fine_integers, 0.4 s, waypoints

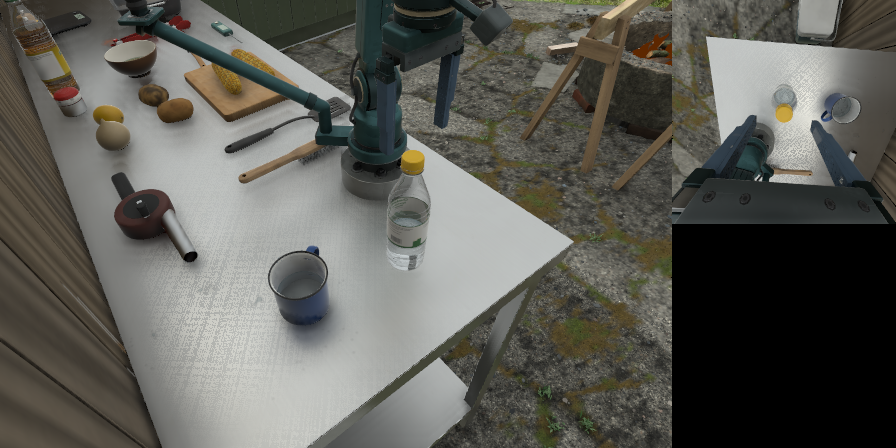R 209 69 257, -1 0 -100, 69 -72 -1, 80. Camera 670 66 565, -67 -16 -72, -17 98 -7
20911,6868,25685,-29101,-11717,91,8000

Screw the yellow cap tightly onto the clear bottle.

20911,6870,27285,-29128,-11803,56,8000
